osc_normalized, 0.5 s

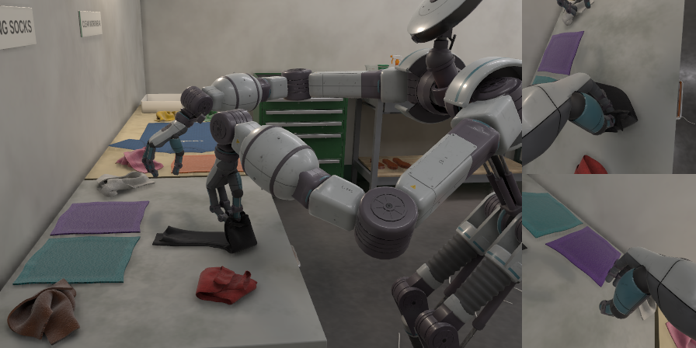R 939 -254 912, 0 0 -100, 99 14 0, 46, tips 21 25 153, 30 91 155, 6 91 155. L 737 115 892, -26 29 -92, -60 70 39, 0, tips 22 -51 151, 30 -71 154, 6 -68 153. Base. Camera 818 1332 1394, -12 -95 -30, -99 12 1

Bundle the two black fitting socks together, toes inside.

[0.000, 0.000, 0.000, 0.000, 0.000, 0.000, 0.23, 0.000, 0.000, 0.000, 0.000, 0.000, 0.000, 0.000, 0.000, 0.000, 0.198, -0.186, -0.089, 0.185, 0.173, 0.145, 1.00, 0.000, 0.000, 0.000, 0.000, 0.000, 0.000, 0.000, 0.000, 0.000, 0.000, 0.000, 0.000]
